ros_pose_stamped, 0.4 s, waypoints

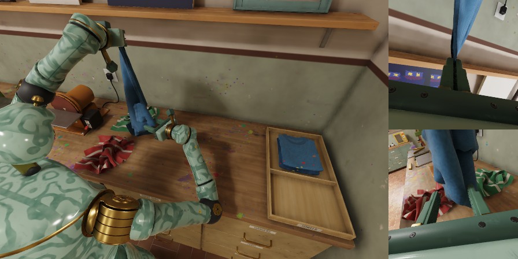R 525 -119 186, 31 93 -20, 95 -31 -1, 50. L 556 -37 534, 89 28 -35, -31 95 -1, 3. Base. Camera -17 -499 738, 70 22 -68, 29 -96 -1
right_pose: {position: {x: 0.5252, y: -0.1187, z: 0.1859}, orientation: {x: -0.628, y: -0.451, z: -0.512, w: 0.374}}
right_gripper: {position: 0.0499}
left_pose: {position: {x: 0.5560, y: -0.0374, z: 0.5340}, orientation: {x: -0.131, y: 0.811, z: 0.084, w: 0.563}}
left_gripper: {position: 0.0031}
base: {forward: 0.0000, left: 0.0000, turn_left: 0.000}

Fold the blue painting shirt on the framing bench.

right_pose: {position: {x: 0.5260, y: -0.1179, z: 0.1854}, orientation: {x: -0.628, y: -0.451, z: -0.512, w: 0.374}}
right_gripper: {position: 0.0329}
left_pose: {position: {x: 0.5563, y: -0.0371, z: 0.5340}, orientation: {x: -0.131, y: 0.811, z: 0.084, w: 0.564}}
left_gripper: {position: 0.0060}
